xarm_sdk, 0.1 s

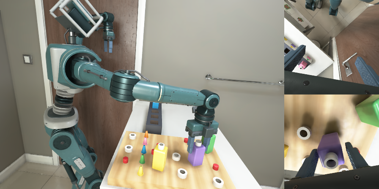R 420 -608 100, 0 0 -100, 98 -18 0, 60. L 266 147 427, 0 0 -100, 0 100 0, 110. Base. Camera -46 -980 479, 45 84 -29, 89 -45 7
right.set_servo_cartesian([420.2, -607.7, 100.0, -179.9, -0.1, 79.9])
right.set_gripper_position(460)
left.set_servo_cartesian([265.7, 146.7, 427.3, -179.8, 0.0, -180.0])
left.set_gripper_position(850)
base.move(0.0, 0.0, 0.0)

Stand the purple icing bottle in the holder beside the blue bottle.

right.set_servo_cartesian([420.0, -607.7, 100.0, -180.0, 0.0, 79.9])
right.set_gripper_position(290)
left.set_servo_cartesian([265.6, 146.7, 427.3, -179.8, 0.0, -180.0])
base.move(-0.1, -0.2, 0.0)
